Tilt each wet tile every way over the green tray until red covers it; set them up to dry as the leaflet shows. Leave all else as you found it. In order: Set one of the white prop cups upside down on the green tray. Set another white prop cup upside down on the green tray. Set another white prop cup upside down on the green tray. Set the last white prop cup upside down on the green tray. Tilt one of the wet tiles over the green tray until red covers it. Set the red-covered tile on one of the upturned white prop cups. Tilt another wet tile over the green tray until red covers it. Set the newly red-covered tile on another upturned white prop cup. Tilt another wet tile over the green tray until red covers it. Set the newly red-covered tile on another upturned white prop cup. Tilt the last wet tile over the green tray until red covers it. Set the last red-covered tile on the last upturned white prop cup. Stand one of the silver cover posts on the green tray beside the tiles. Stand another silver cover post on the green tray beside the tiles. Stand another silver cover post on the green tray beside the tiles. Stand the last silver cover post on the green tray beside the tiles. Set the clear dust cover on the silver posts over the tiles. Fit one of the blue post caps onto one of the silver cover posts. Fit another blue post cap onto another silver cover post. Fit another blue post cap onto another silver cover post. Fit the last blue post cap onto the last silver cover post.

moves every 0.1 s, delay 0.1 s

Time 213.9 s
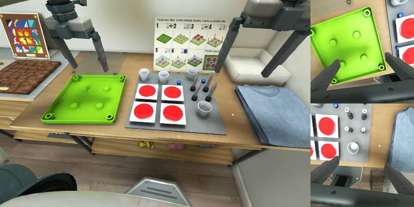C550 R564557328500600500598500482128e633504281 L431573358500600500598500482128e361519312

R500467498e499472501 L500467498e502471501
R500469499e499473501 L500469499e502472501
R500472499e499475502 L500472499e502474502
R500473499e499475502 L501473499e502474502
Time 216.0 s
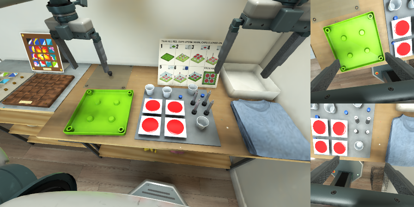C550 R564558328499600500598501482128e632505282 L431573358499600500598501481128e359519313

B495556515
B495561517
B494564518
B494565518
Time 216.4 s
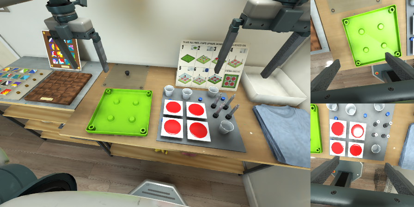C550 R564558328500600500598500482128e633505281 L431573358499600500598500482128e361519312

B494564518
B495561517
B496556516
B496550514
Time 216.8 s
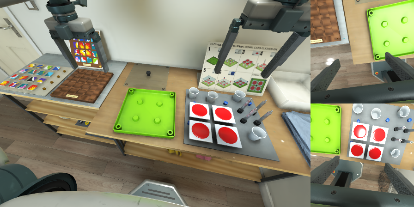C550 R564558328500600500598500482128e634505281 L432573358500600500598500482128e362519312

B496543512
B497533509
B499523507
B500512504
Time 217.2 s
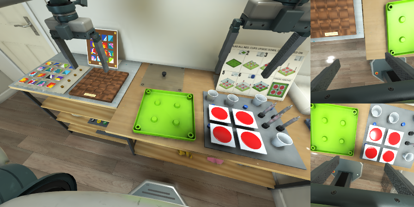C550 R565558328500600500598499482128e635505281 L432573358500600500598500482128e363519312

hold
hold
hold
hold
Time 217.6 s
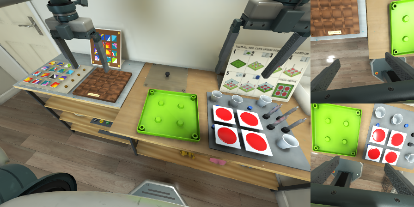C550 R565558328500600500598500482128e634505281 L432573358500600500598500481128e362519313

hold
hold
hold
hold
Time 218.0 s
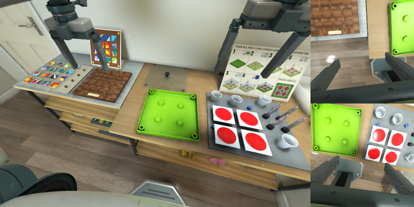C550 R564558328500600500598500482128e634505281 L432573358500600500598500482128e361519312

hold
hold
hold
R503495505500501500460
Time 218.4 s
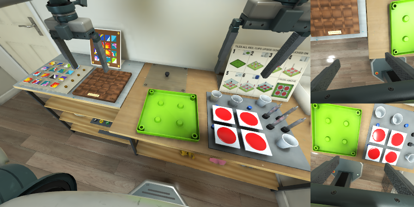C550 R564558328500600500598500482128e633505281 L431573358500600500598500482128e361519313

R508495512500501500460
R514512524500502500460
R520535533500503500480
R524553541500504500500e505531515
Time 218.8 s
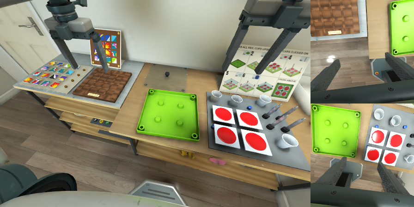C550 R566558332500600500598500480088e634506283 L432573358500600500598500482128e361519313

R526560544501505500500e504533516
R526562545501505500500e502534517
R526563545501505500500e500535518
R526563545501505500500e498534518
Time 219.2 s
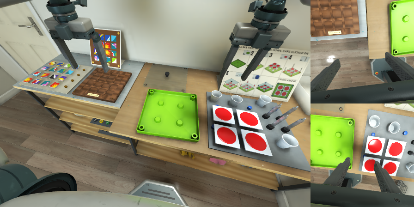C550 R574577347500600499597500475068e635517287 L432573358500600500598500482128e361519312

R526563546501505499500
R526563546502504499500
R526563546502504499500
R526562544502504500500
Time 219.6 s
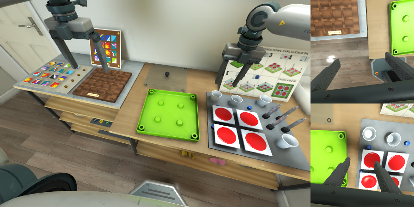C550 R583599363500600499595500470068e634529294 L431573358500600500598500482128e361519312

R524558541501504500500
R518550530501503500500
R511539519
R505523509502501499500
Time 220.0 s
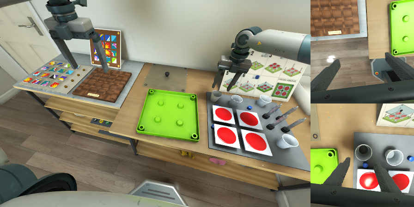C550 R592620376499600498594500466068e629541301 L431573358500600500598500482128e361519312

hold
hold
hold
hold
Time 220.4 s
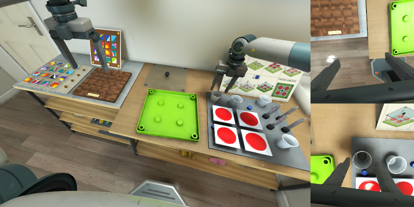C550 R593626379500600500594500465068e629544303 L431573358500600500598500482128e361519312

hold
hold
hold
R500498498
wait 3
R501507499 L500499499500500500460
R501515499500501501500e496507505 L500499499500500500460
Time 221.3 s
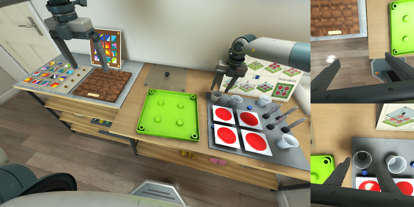C550 R593625379500600500594500465068e629544302 L431573358500600500598500482128e361519312

R501523499 L500499499500500500460
R500525499 L501499499500500500467
R500522499
R500516499
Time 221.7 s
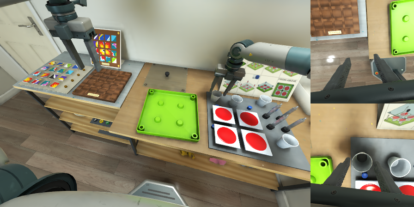C550 R593632379500600500593500464068e628547303 L431573358500600500598500482056e361519312

hold
R500504499 L500499498
hold
hold
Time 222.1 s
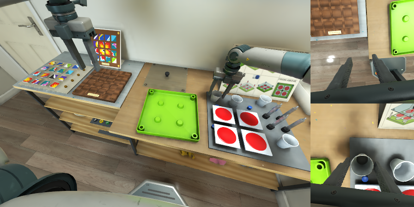C550 R593636379500600500593500464068e628549303 L432573358500600500598500482056e361519312

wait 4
L501498498
hold
hold
L500499498
hold
